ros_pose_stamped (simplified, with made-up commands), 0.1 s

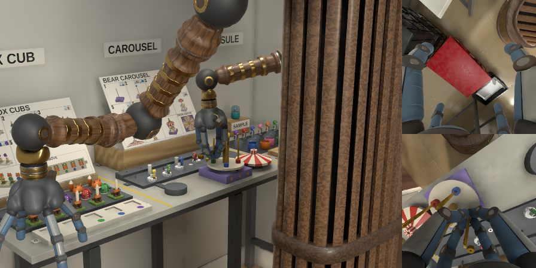R 592 -199 887, -7 -7 -100, 94 32 -9, 8, tips 0 -13 179, 14 0 179, 0 15 178, -14 0 178. L 249 653 900, 0 0 -100, 0 -100 0, 195, tips 0 110 179, 110 0 179, 0 -110 179, -110 0 179. Base. Camera -886 1140 1487, 73 -63 -25, -65 -76 0
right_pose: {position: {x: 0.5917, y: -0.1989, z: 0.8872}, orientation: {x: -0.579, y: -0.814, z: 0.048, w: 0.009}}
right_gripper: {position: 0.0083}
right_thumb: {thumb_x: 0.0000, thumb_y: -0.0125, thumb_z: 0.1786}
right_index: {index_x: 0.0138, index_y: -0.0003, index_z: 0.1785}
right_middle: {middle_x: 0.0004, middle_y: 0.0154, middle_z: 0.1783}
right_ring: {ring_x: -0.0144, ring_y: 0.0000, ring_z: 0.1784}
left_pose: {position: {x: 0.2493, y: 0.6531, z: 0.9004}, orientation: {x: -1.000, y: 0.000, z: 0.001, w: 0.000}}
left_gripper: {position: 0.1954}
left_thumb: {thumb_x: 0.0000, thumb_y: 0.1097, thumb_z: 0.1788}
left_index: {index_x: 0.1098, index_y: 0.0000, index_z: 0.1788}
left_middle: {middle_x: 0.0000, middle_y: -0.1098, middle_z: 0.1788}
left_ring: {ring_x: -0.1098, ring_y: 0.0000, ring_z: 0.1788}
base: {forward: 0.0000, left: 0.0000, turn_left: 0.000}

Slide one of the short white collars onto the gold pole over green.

right_pose: {position: {x: 0.5909, y: -0.1992, z: 0.8853}, orientation: {x: -0.579, y: -0.814, z: 0.047, w: 0.008}}
right_gripper: {position: 0.0000}
right_thumb: {thumb_x: 0.0000, thumb_y: -0.0121, thumb_z: 0.1781}
right_index: {index_x: 0.0123, index_y: -0.0003, index_z: 0.1775}
right_middle: {middle_x: 0.0003, middle_y: 0.0139, middle_z: 0.1773}
right_ring: {ring_x: -0.0134, ring_y: 0.0000, ring_z: 0.1774}
left_pose: {position: {x: 0.2491, y: 0.6531, z: 0.9002}, orientation: {x: -1.000, y: 0.000, z: 0.001, w: 0.001}}
base: {forward: -0.0002, left: -0.0001, turn_left: 0.000}
